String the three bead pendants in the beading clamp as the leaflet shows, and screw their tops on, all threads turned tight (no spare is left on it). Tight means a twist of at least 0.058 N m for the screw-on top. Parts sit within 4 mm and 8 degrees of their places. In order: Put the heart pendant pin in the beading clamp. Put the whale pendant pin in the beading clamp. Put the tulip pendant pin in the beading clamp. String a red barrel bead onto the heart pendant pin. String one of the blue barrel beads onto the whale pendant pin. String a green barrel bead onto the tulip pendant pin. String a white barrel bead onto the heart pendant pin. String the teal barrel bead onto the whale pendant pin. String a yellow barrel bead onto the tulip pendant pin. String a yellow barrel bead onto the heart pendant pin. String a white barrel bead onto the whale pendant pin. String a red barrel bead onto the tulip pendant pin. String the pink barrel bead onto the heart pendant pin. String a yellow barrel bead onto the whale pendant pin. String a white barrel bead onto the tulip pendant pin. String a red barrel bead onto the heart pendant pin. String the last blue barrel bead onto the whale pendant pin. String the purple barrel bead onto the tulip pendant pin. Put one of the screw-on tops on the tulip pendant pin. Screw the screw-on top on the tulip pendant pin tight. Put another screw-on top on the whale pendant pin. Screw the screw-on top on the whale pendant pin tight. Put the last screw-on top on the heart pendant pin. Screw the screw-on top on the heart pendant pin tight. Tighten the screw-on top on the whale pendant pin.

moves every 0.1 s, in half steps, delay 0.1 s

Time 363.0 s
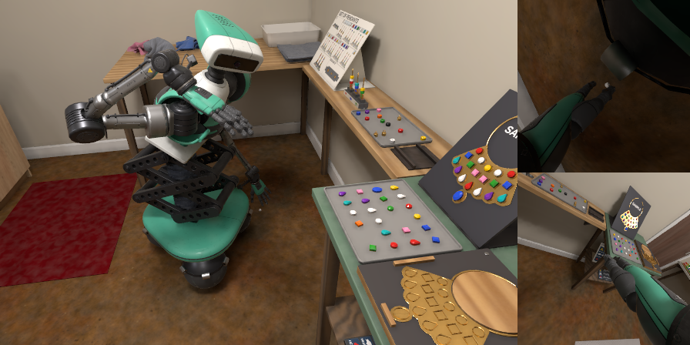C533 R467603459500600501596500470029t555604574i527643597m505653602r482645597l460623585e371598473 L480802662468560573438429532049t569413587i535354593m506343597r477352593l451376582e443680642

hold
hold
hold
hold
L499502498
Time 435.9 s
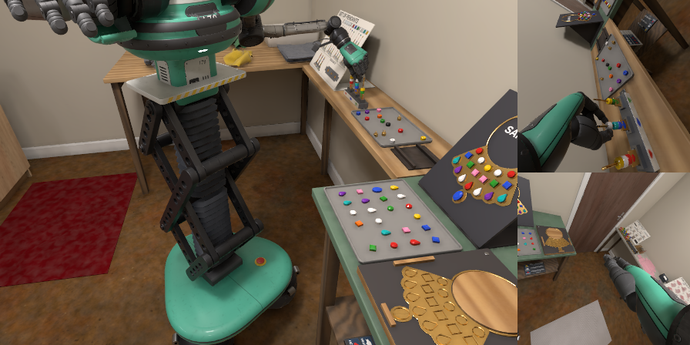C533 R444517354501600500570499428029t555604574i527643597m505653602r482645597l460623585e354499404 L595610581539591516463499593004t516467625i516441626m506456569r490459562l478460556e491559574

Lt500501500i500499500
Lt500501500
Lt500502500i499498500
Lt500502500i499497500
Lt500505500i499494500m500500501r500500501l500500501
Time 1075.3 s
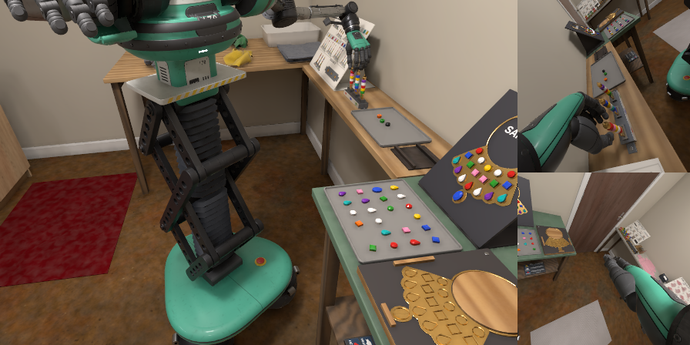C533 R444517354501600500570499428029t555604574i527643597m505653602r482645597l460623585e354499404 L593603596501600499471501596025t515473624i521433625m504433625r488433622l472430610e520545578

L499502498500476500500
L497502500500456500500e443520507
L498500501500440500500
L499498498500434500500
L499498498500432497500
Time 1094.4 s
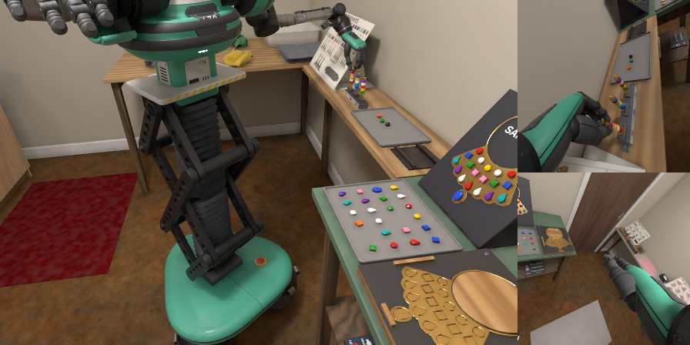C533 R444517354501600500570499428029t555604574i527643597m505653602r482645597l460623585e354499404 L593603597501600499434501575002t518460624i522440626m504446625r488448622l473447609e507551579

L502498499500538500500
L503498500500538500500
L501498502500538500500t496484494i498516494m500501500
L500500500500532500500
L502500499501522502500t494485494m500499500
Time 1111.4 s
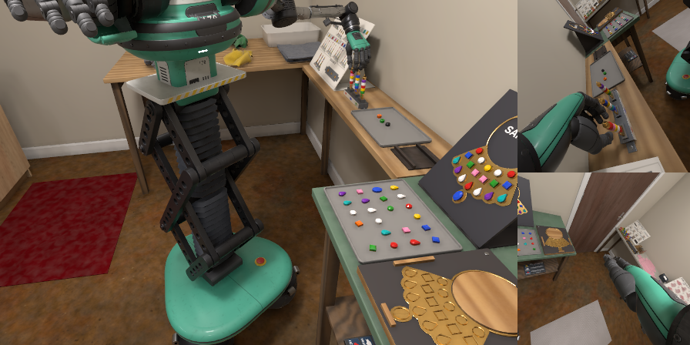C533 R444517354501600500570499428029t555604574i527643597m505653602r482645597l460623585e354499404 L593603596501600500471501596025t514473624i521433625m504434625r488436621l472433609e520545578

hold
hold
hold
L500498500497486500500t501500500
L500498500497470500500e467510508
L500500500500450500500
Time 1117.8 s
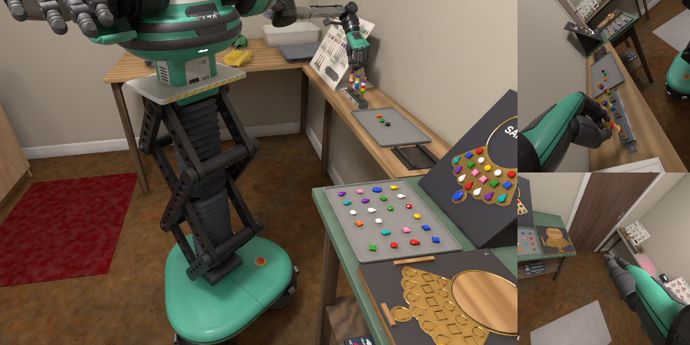C533 R444517354501600500570499428029t555604574i527643597m505653602r482645597l460623585e354499404 L593603596501600499472501596009t515466625i521439627m504446624r488449621l472447609e520545578

Lt500508500i500493499m500489501r500488500l500488500
Lt500506500i500495499l500491500
Li500499500r500490501l500492500
Li500501500m500498500l500495500
hold
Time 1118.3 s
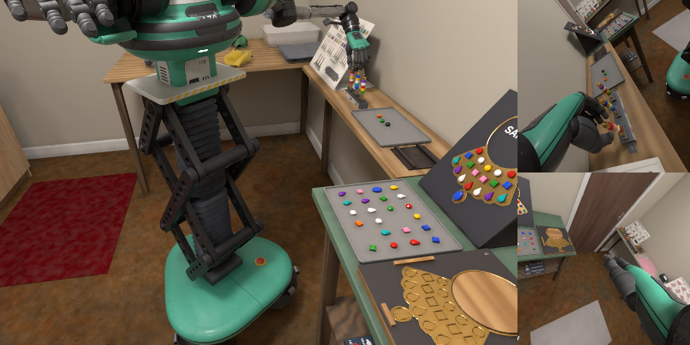C533 R444517354501600500570499428029t555604574i527643597m505653602r482645597l460623585e354499404 L593603596501600499472501596025t515473625i521432626m504434625r488435621l472433609e520545578

hold
hold
hold
L500498500500486500500
L500498500498468501500
L498500501498450501500
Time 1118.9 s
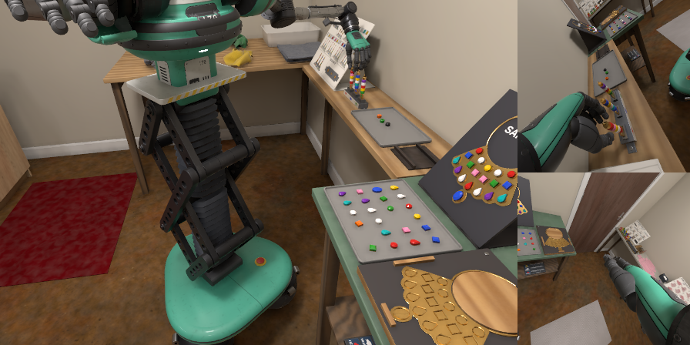C533 R444517354501600500570500428029t555604574i527643597m505653602r482645597l460623585e354499404 L593603596501600499461502592026t515474625i521433626m504433625r488433622l472431609e517546579

L500500500500434500500
L499500498500428500500e418526503
L499500498500428500500
L499500498500426500500
L502498499502428499500
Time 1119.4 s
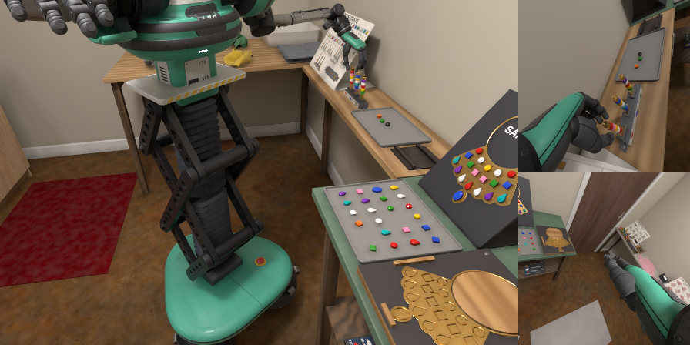C533 R444517354501600500570499428029t555604574i527643597m505653602r482645597l460623585e354499404 L593603596500600499413500549026t515474625i521433626m504433625r488433622l472431609e497553579

L502500499500444500500
L500500497499462498500t500495500i500503500m500502500r500503500l500503500
L500500500500480500500t500493500i500506500m500505500r500505500l500505500
L500500500r500505500l500505500
L500500500500500500500t500494500i500506500m500505500r500505500l500506500
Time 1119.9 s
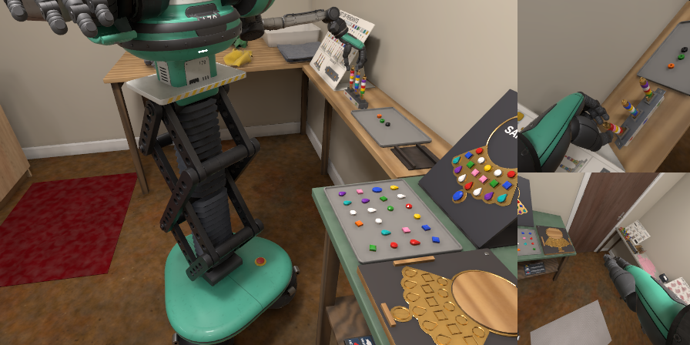C533 R444517354501600500570499428029t555604574i527643597m505653602r482645597l460623585e354499404 L593603596500600499402500519015t515468625i521438626m504437625r488437622l472435609e491555578

Lt500495500i500506500m500505500r500505500l500506500
Lt500495500i500506500m500505500r500505500l500506500
Lt500500499i500501499m500505500r500505500l501506500
Lt500500499m500505500r500505500l501506500
Li500500499m500505500r500505500
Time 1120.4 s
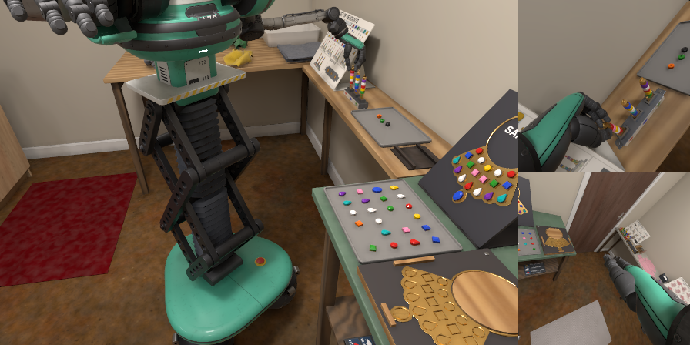C533 R444517354501600500570499428029t555604574i527643597m505653602r482645597l460623585e354499404 L593603596500600499402501519009t515466625i521441626m504445625r488444622l473444609e490555577

Lm500505500r500505500
Lt501493498i500504499m501500499r500502500
Lt501487496i499507498m501500499
Lt501487496
Lt501489497i499507498m500502499
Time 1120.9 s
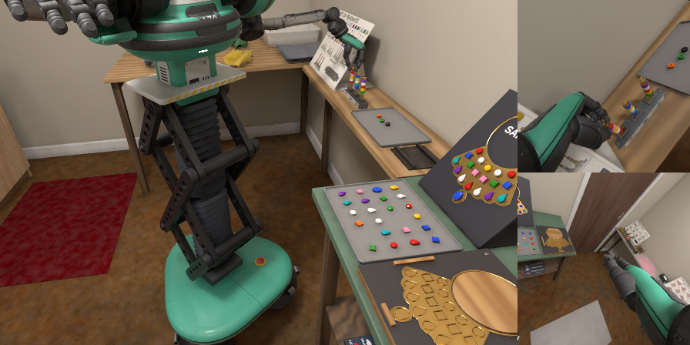C533 R444517354501600500570499428029t555604574i527643597m505653602r482645597l460623585e354499404 L593603596500600499402501520005t515463624i521440626m504446625r487448622l473447609e490555577

Li500508497m500503498
Li500509497r500501500
hold
hold
L500500500500508500500
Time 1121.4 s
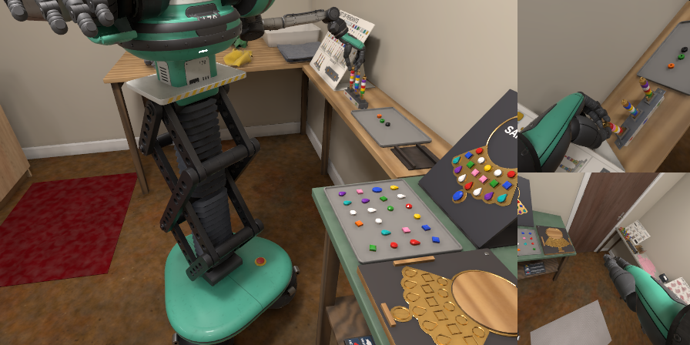C533 R444517354501600500570499428029t555604574i527643597m505653602r482645597l460623585e354499404 L593603596500600499402501520005t515463624i522441625m504447624r487449622l473447609e490555577

L500500500500516500500
L498500501500528500500
L498500501500536500500
L500498500500540500500
L500498500500542500500
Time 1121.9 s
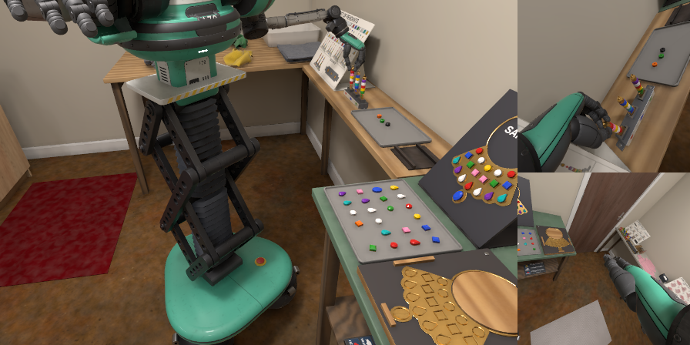C533 R444517354501600500570499428029t555604574i527643597m505653602r482645597l460623585e354499404 L593603596500600499411501545005t516463624i522440626m504447624r487449622l473447609e496553579

L501500502500542500500m500501500
L501500502500542500500
L500498500500542500500
L500498500500542500500
L502500499500540500500t498491497i499510497m500499501
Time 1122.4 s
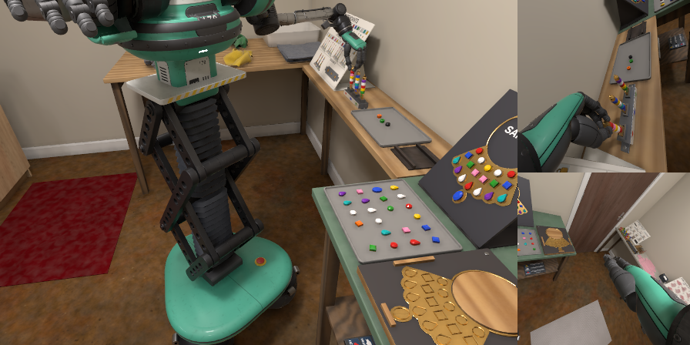C533 R444517354501600500570499428029t555604574i527643597m505653602r482645597l460623585e354499404 L593603597501600499435501576004t517463624i522440626m504449624r487449622l473447609e506550580

L502500499500540500500
L500498500501542502500
L501498502501540502500
L503500500500532500500t496492497i499511496
L500500500500522500500
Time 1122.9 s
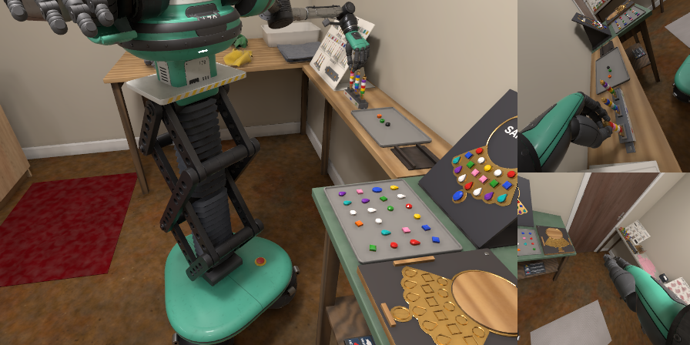C533 R444517354501600500570499428029t555604574i527643597m505653602r482645597l460623585e354499404 L594603596501600499466502594003t517462624i521439626m504449624r487449622l473447609e519545579

L499498498500512500500
L500498500t498489496i499512496
Lt498487496m500499500
L500500500t499486495i499513496
Li499513495m500500499
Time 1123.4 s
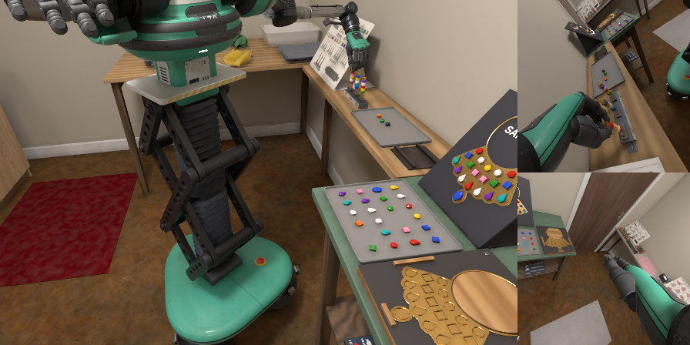C533 R444517354501600500570499428029t555604574i527643597m505653602r482645597l460623585e354499404 L594603596501600499471502596004t515462624i521440626m504448624r487449622l473447609e521544578

Lt499486495i499515495m500502500r500501500l500501500
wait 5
Lt499488496i500512496
L501500502501502502500t499496499i500505499m500500499
Lt500501500i500499500m500499500
L500500500t500501500i499499500m500498500r500498500l500498500
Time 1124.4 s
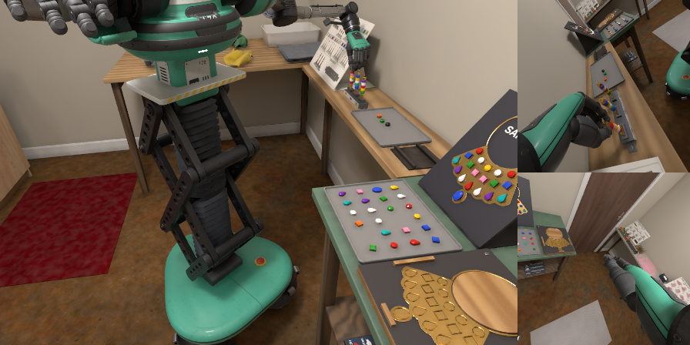C533 R444517354501600500570499428029t555604574i527643597m505653602r482645597l460623585e354499404 L594603597500600499472501596005t515464624i521439627m504448624r487450622l473448609e521544578

Lt500502500i499498500m500498501r500497500l500497500
Lt500502500i500498500m500497501r500496500l500496500
Lt500505499i500495499m500493500r500494500l500494500
Lt500508500i500493499m500488500r500490500l500490500
Li500496499m500489500r500487500l500489500
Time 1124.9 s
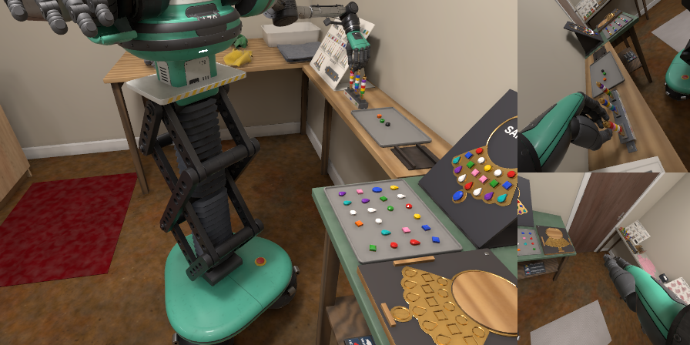C533 R444517354501600500570499428029t555604574i527643597m505653602r482645597l460623585e354499404 L593603597500600499472501596017t515469624i521434626m504441625r488443622l473440609e521544578

Li500499500r500491500l500490500
Lm500497500r500494500
hold
hold
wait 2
L502498499502484499500
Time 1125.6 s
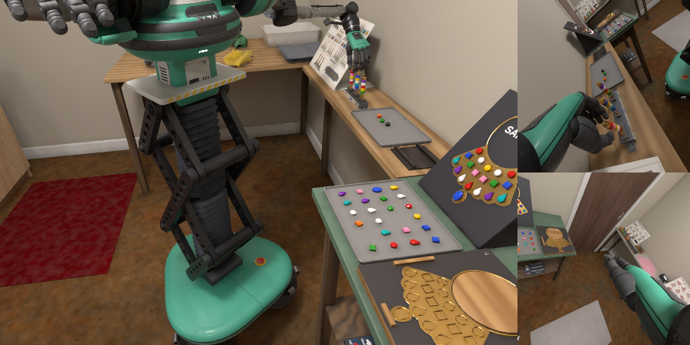C533 R444517354501600500570499428029t555604574i527643597m505653602r482645597l460623585e354499404 L594603597500600499472501596025t515473624i521433626m504433625r487432622l473431609e521544578

L500498497500466497500
L497500500499444498500e428524509
L497500500500430500500
L497498500500438500500
L499498498499456498500t500497500i500504500m500502500r500503500l500503500
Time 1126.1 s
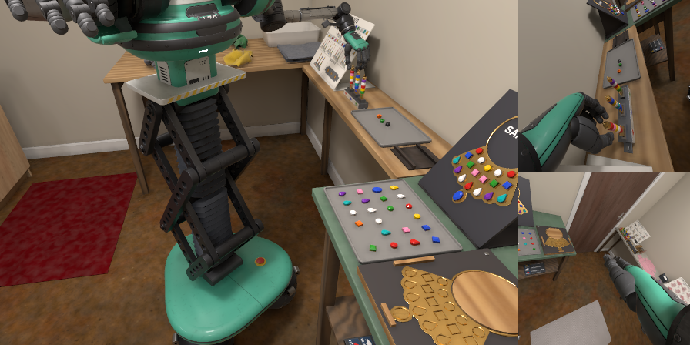C533 R444517354501600500570499428029t555604574i527643597m505653602r482645597l460623585e354499404 L593603596501600500434500575025t515473624i521433626m504433625r487432622l473431609e504550580

L500500497499478498500t500495500i500506500m500505500r500505500l500505500
Lt500495500i500506500r500505500
Lt500496500i500506500m500505500r500505500l500505500
Lt500496500i500506500m500505500r500505500l500505500
L500498500t500496500i500506499m500505500r500505500l500505500
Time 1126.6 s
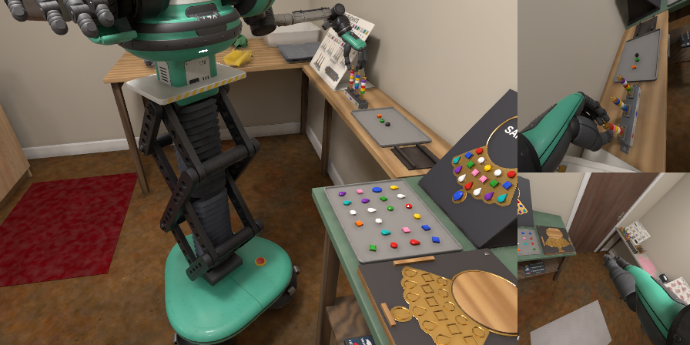C533 R444517354501600500570500428029t555604574i527643597m505653602r482645597l460623585e354499404 L593603596501600499423501564013t516468624i521440626m504439625r487439622l473437609e501552579

Lt499496500i500505499m500505500r500506500l500505500
Lt500501500i500501499m500505500r500506500l500505500
Lm500505500r500506500l500505500
Lm500505500l500505500
Lt501489497i500505499m500501499r500503500
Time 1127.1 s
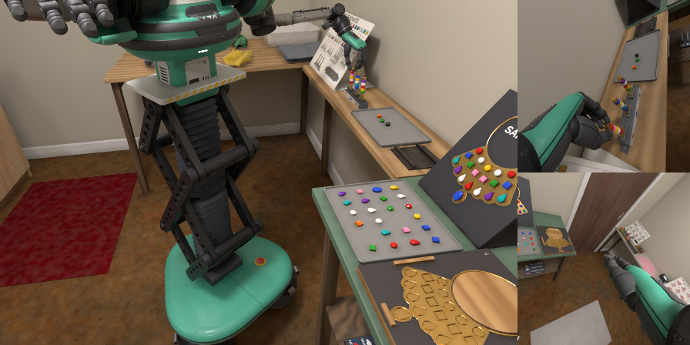C533 R444517354501600500570499428029t555604574i527643597m505653602r482645597l460623585e354499404 L593603596501600499424501564009t515468625i521442625m504447625r487447622l472445609e501551579

Lt501482495i500509498m500501498
Lt501482495i500509497m501501498
Lt501486496i499511496m501503498l500501500
Li499513495m501504498r500501500
hold
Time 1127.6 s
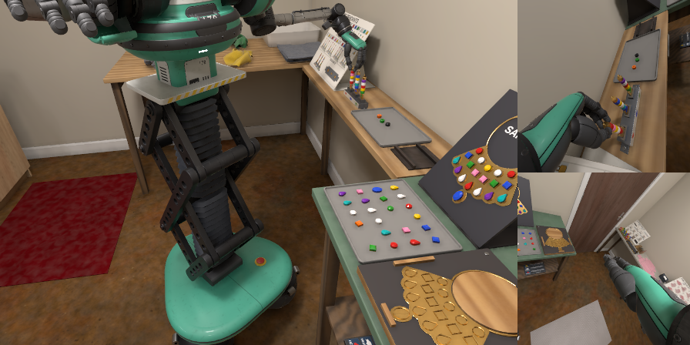C533 R444517354501600500570499428029t555604574i527643597m505653602r482645597l460623585e354499404 L593603596501600499424501564005t515464624i521442626m504447625r487450622l472448609e501551579

hold
L498500501500506500500
L498500501501516502500
L500500500501526502500
L500500500500534500500
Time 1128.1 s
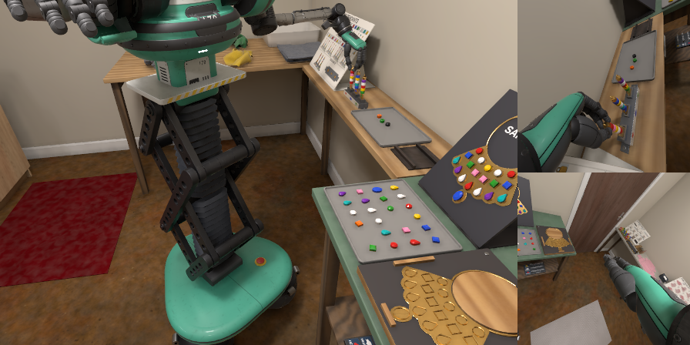C533 R444517354501600500570499428029t555604574i527643597m505653602r482645597l460623585e354499404 L593603596501600500429501570005t516464624i522442626m505447624r487450622l472448609e504550580

L500500500498540501500t501486495m500502499
L501500502500540500500
L501500502500538500500
L500500500501538502500
L500500500501530502500t498487495
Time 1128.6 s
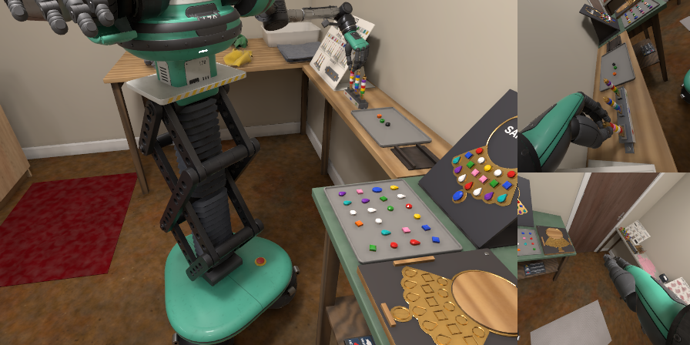C533 R444517354501600500570499428029t555604574i527643597m505653602r482645597l460623585e354499404 L593603596501600499458501591004t518464624i522442626m504448624r487450622l472448609e516546579

L500500500500520500500i498513495m500500501
L500498500500510500500
L500498500500504500500
L500500500t497486496i499515495
Lt497484494i500516494m500500499
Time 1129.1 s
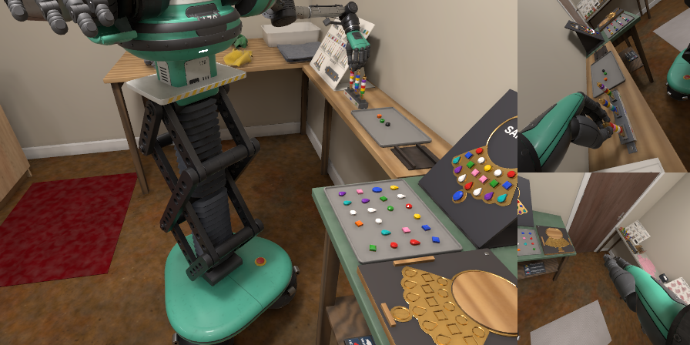C533 R444517354501600500570499428029t555604574i527643597m505653602r482645597l460623585e354499404 L593603596501600499471501596004t518464624i520441626m504449625r487450622l472448609e520544579

Lt497482493i500517493m500501499
Lt497481493i499518493
Lt497485495i498515494m500501500
Lt497487495
Lt497489496i498514495
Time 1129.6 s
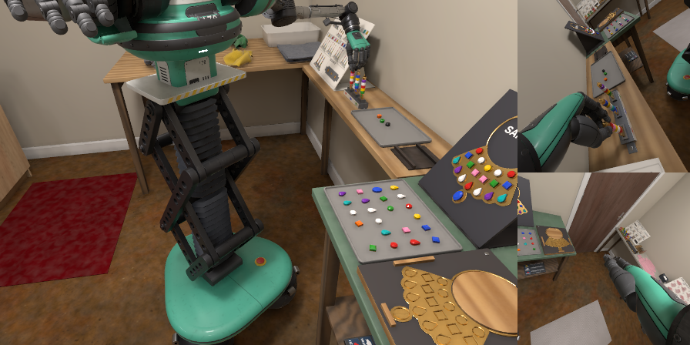C533 R444517354501600500570499428029t555604574i527643597m505653602r482645597l460623585e354499404 L593603596501600499471501596003t517462624i522442626m504448625r487450622l472448609e520544579

hold
Lt497486495i498515494
Lt497488496i498514494m501500500
Lt497491497i499512496
Lt499496499i500504499m500499500
L501500502500502500500t500500499i501500500
Lt500501500i500499500m499499500r500498500l500498500
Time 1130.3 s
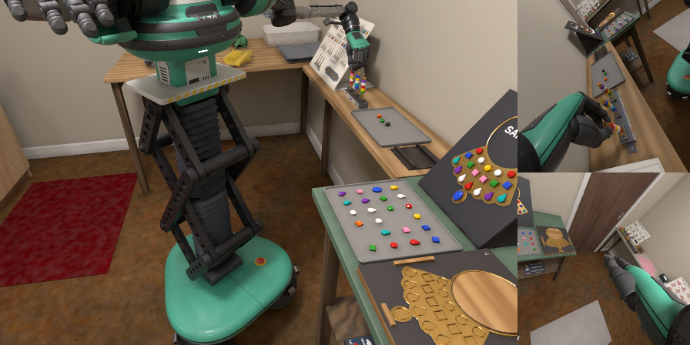C533 R444517354501600500570499428029t555604574i527643597m505653602r482645597l460623585e354499404 L593603596501600499471501596004t517464624i522441626m504448625r487450622l472448609e520544579

L500500500t500502500i499498500m500498500r500497500l500497500
Lt500502500i499498500m500497500r500496500l500496500
Lt500505500i499496499m500493500r500494500l500494500
Lt499509500i499492499m500485501r500484501l500487500
Lt499507500i500494499m500488501r500486500l500490500
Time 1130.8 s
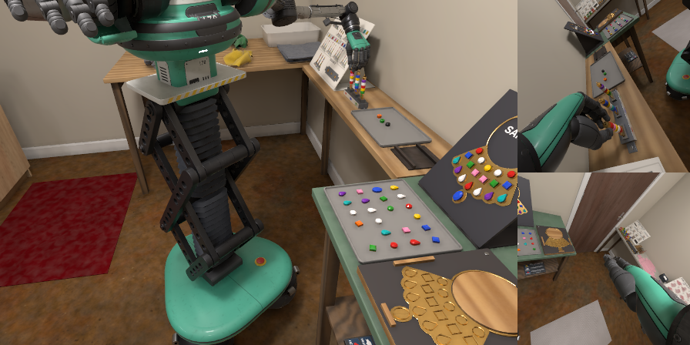C533 R444517354501600500570499428029t555604574i527643597m505653602r482645597l460623585e354499404 L593603596501600499472501596013t517468624i521437626m504443624r487445622l472442609e520544579

Lt499504500i500497500m500493501r500492499l500493500
Lt499501500r500497499l500495500
Ll500497500
Lr500499500
hold
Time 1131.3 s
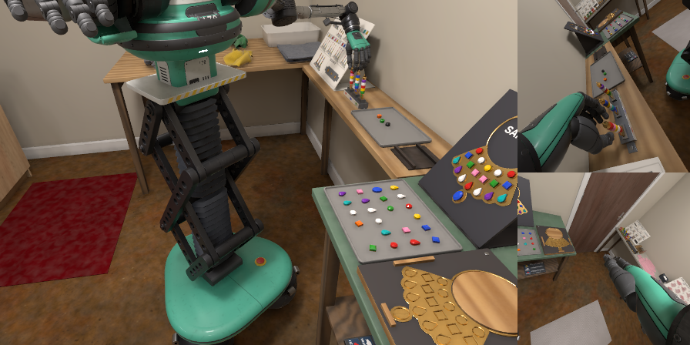C533 R444517354501600500570499428029t555604574i527643597m505653602r482645597l460623585e354499404 L593603596501600499472501596026t515474624i521433626m504433626r487433621l472431609e520544579

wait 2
L500498500500484500500
L500498500500468500500
L500500500500448500500
L500500500500432500500e423526506
L497500500500424500500
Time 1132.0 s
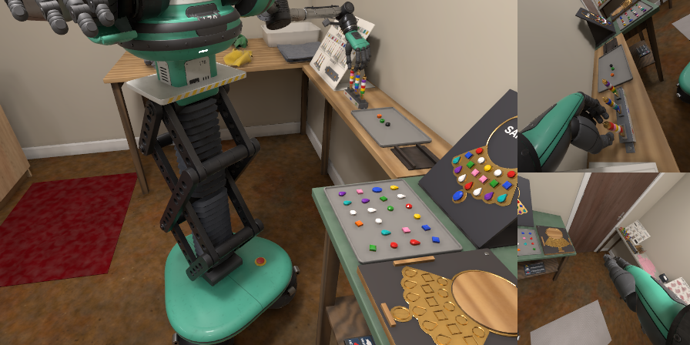C533 R444517354501600500570500428029t555604574i527643597m505653602r482645597l460623585e354499404 L594603596500600499445501583026t515474624i521433626m504433626r487433621l472431609e508549580

L497498500500426500500
L499498498499440498500
L500500497499458498500t500497500i500504500m500503500r500502500l500503500
L502500499500480500500t500495500i500506500m500506500r500505500l500506500
L502500499500494500500i500506500
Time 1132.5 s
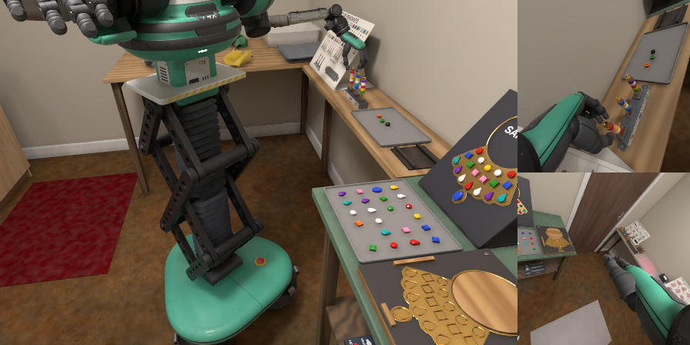C533 R444517354501600500570500428029t555604574i527643597m505653602r482645597l460623585e354499404 L593603596500600499410501543023t515472624i521435626m504434626r487434621l472432610e495553579

Lt500496500i500507500m500506500r500505500l500506500
Lt500496500i500506500m500506500r500505500l500506500
Lt500496500i500507499m500506499r500505500l500506500
Lt500498500i500504499m500506499r500505500l500506500
Lt500501500i500501499m500506500r500505500l500506500
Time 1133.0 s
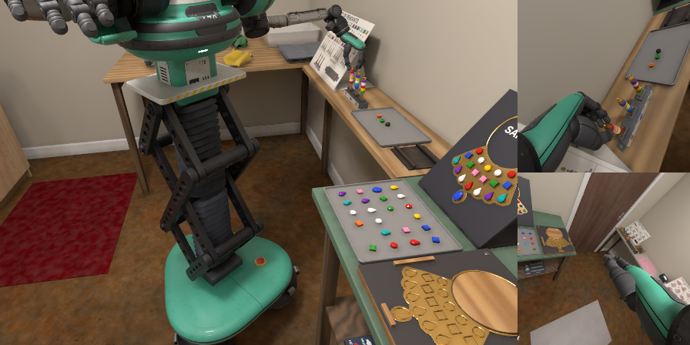C533 R444517354501600500570499428029t555604574i527643597m505653602r482645597l460623585e354499404 L593603596500600499409501542009t515467625i521443626m504444625r487442622l472442610e495553579

Lr500505500
Lt500491497i499506498m501500499r500506500l501503500
Lt501482495i499510497m501500498
Lt502479493i499511496m501501497
Lt502486496i499510497
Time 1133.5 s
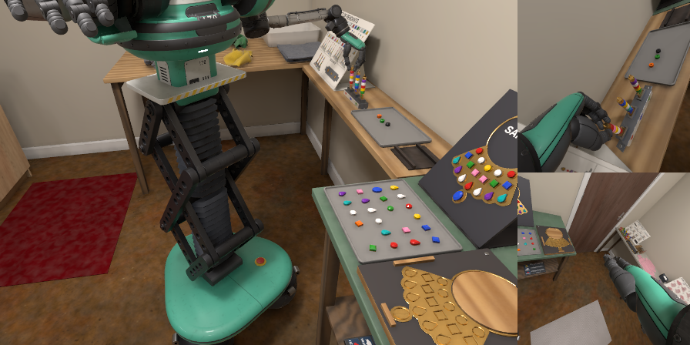C533 R444517354501600500570499428029t555604574i527643597m505653602r482645597l460623585e354499404 L593603596500600499409501542005t515465624i521442626m504447625r487449622l473448610e495553579

Li499512496m500504498r500501500
hold
hold
L500500500502504499500
L498500501502506499500
L498500501500510500500m500502500
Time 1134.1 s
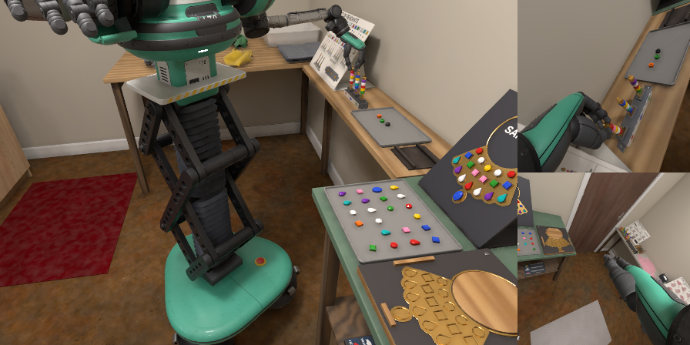C533 R444517354501600500570499428029t555604574i527643597m505653602r482645597l460623585e354499404 L593603596501600500410501544005t515465624i521443626m504447624r487450622l473448610e495553579

L500500500500512500500
L500500500500516500500
L501500502501520502500
L501500502500520500500t501486495
L500500500500520500500i499512495
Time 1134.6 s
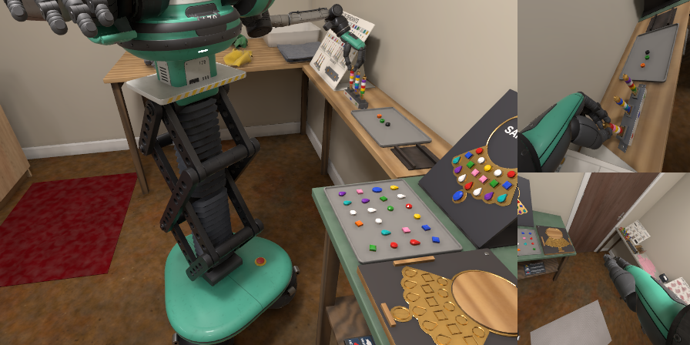C533 R444517354501600500570499428029t555604574i527643597m505653602r482645597l460623585e354499404 L593603596501600500417501556005t516465624i521443626m504448625r487450622l473448610e499552579

L500500500500522500500m500502499
L500500500500522500500t500487496m500501499
L500500500500520500500t500488496
L500500500501520502500
L500498500501520502500
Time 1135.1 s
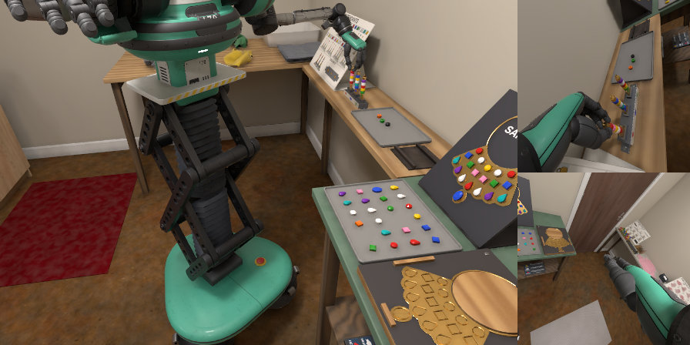C533 R444517354501600500570499428029t555604574i527643597m505653602r482645597l460623585e354499404 L593603596501600500430501571004t516464624i522443626m504448624r487450622l473448610e505550580

L502500499500520500500
L502500499500522500500
L500498500500522500500
L501498502500520500500
L501500502500520500500
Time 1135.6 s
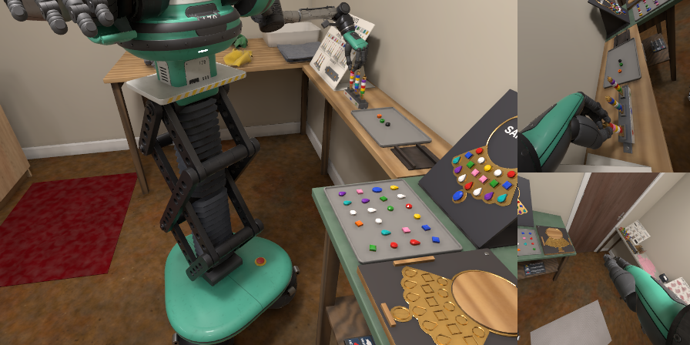C533 R444517354501600500570499428029t555604574i527643597m505653602r482645597l460623585e354499404 L593603596501600500445501584003t517464624i522443626m504449624r487450622l473448610e511548580

L500500500500522500500t498486495i498513495
L500498500500520500500t497484494i498515494
L500498500500514500500t497482493i498516494m501501500
L502498499500510500500
L500500500501508502500
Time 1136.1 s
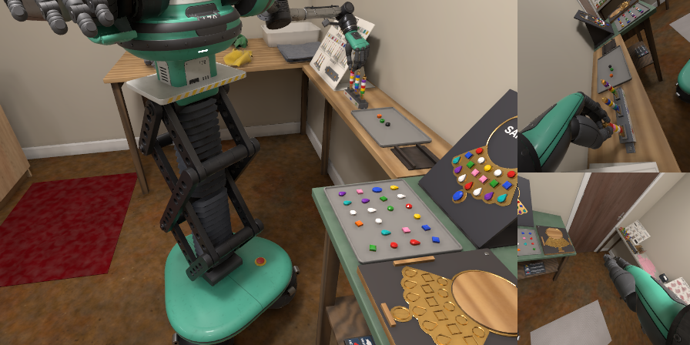C533 R444517354501600500570499428029t555604574i527643597m505653602r482645597l460623585e354499404 L593603596501600499460501592003t518463624i520442626m504449624r487450622l473448610e516546579

L500500500501508502500t496483494i500518493
L500500500500508500500
L500500500500506500500t495485494i500517493m500501499
Lt495483493i498517493
hold
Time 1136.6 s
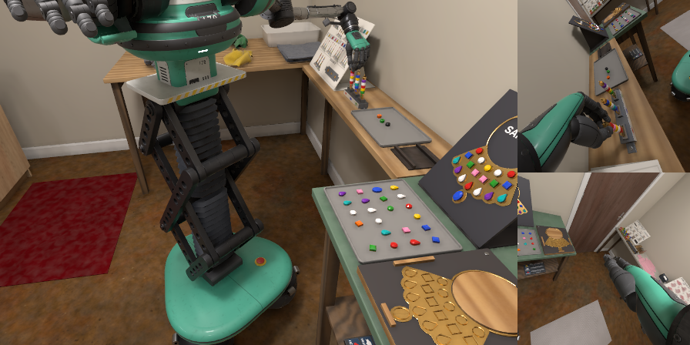C533 R444517354501600500570499428029t555604574i527643597m505653602r482645597l460623585e354499404 L594603596501600499466501594003t518463624i522442626m504448624r487450622l473448610e518545579

hold
Lt495489496i500513496m500499501
Lt496490496i500513495
Li500515494
Lt498489496m500501499
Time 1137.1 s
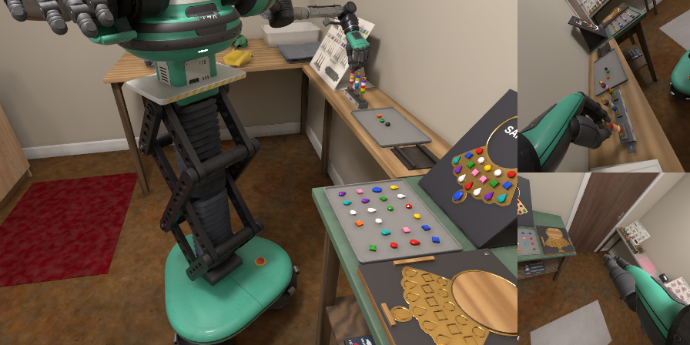C533 R444517354501600500570499428029t555604574i527643597m505653602r482645597l460623585e354499404 L593603596501600500466501594004t514463624i522442626m504447625r487450622l473448610e518545579

Lt499486495
Lt499492498i498507498
L500498500498502501500t500499500i499500500m500500501
Lt500501500i499499500m500499500r500499500l500499500
L500500500t500502500i500499500m500498500r500498500l500498500
Lt500502500i500499500m500497500r500497500l500497500
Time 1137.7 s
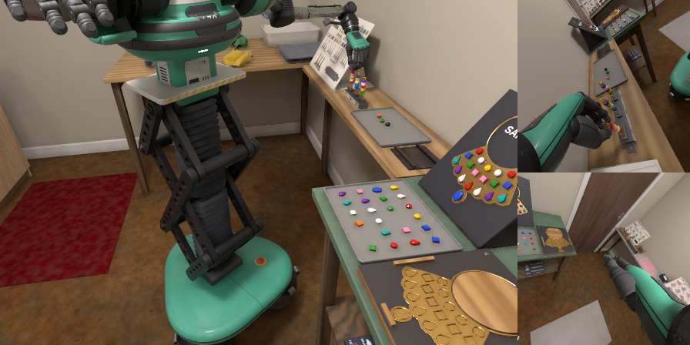C533 R444517354501600500570499428029t555604574i527643597m505653602r482645597l460623585e354499404 L593603596500600499466501594006t515465624i522441626m503447625r487450622l473447610e519545579

Lt500503500i500498500m500496501r500496500l500496500
Lt500508500i500492499m500491500r500493499l499490500
Lt500508500i499492499m500488500r500488500l499488500
Lt500505500i499495499l500493500
Lm501495500r500491501l501493500
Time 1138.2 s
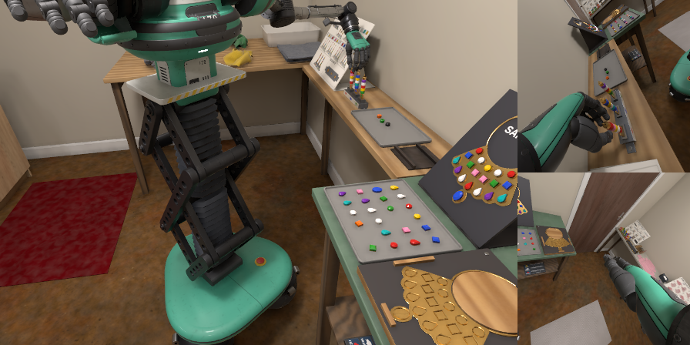C533 R444517354501600500570499428029t555604574i527643597m505653602r482645597l460623585e354499404 L593603596500600499466501594023t514473624i522433625m503436625r487440621l472436610e519545579

Lt501500500r500495500
hold
hold
hold
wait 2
L502500499499486498500
